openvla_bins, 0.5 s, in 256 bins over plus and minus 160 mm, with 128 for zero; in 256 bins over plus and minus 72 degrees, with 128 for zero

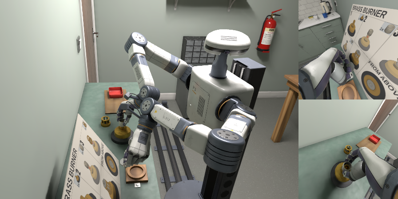R -134 106 1176, -33 90 28, -58 -43 69, 27, tips 14 24 124, 24 65 125, 6 67 125, -10 43 56, -22 42 51. L -90 232 876, -48 77 41, -4 -49 87, 3, tips 18 -33 106, 18 -58 108, 6 -45 63, -10 -43 56, -22 -42 51. Base. Camera 772, 5 -87 -49

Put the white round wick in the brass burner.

128 137 133 128 128 128 33 128 128 128 128 128 128 128 128 128 128 128 128 128 128 128 128 128 128 128 128 128 0 128 128 128 128 128 128 128 128 128 128 128 128 128 128 128 128 128 128
